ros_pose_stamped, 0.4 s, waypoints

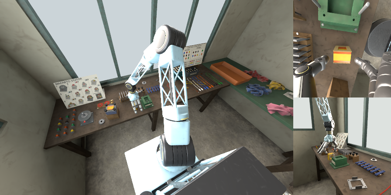R 639 27 96, 0 0 -100, -100 -4 0, 78, tips 0 -52 176, 30 121 160, 0 49 178, -30 121 160. Camera 11 171 925, 59 -27 -76, -42 -91 0
pose: {position: {x: 0.6387, y: 0.0273, z: 0.0965}, orientation: {x: 0.720, y: -0.694, z: 0.001, w: 0.001}}
gripper: {position: 0.0778}
thumb: {thumb_x: 0.0000, thumb_y: -0.0521, thumb_z: 0.1760}
index: {index_x: 0.0303, index_y: 0.1214, index_z: 0.1599}
middle: {middle_x: 0.0000, middle_y: 0.0490, middle_z: 0.1777}
ring: {ring_x: -0.0303, ring_y: 0.1215, ring_z: 0.1599}

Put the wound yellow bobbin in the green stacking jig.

pose: {position: {x: 0.6360, y: 0.0283, z: 0.0697}, orientation: {x: 0.720, y: -0.694, z: 0.001, w: 0.001}}
gripper: {position: 0.0774}
thumb: {thumb_x: 0.0000, thumb_y: -0.0512, thumb_z: 0.1760}
index: {index_x: 0.0303, index_y: 0.1253, index_z: 0.1561}
middle: {middle_x: 0.0000, middle_y: 0.0494, middle_z: 0.1778}
ring: {ring_x: -0.0303, ring_y: 0.1253, ring_z: 0.1561}
